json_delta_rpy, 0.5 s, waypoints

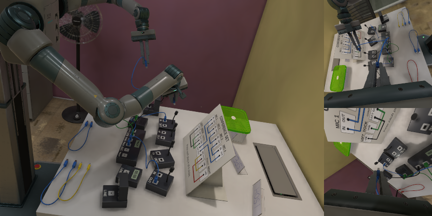R 707 49 266, 18 58 -79, -89 -24 -39, 11. L 546 225 383, 21 -48 -85, -97 4 -26, 11. Base. Camera 506 -1199 949, 10 86 -51, 99 -3 15

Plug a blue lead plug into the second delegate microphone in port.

{"right": {"position": {"x": -14.4, "y": 8.1, "z": -141.5}, "rotation": {"roll": -2.7, "pitch": 22.4, "yaw": -23.0}, "grip": 0.00}, "left": {"position": {"x": 31.5, "y": -6.5, "z": -91.3}, "rotation": {"roll": -6.8, "pitch": 14.7, "yaw": 6.3}, "grip": 0.00}, "base": {"forward": -0.2, "left": -0.2, "turn_left": 0.0}}
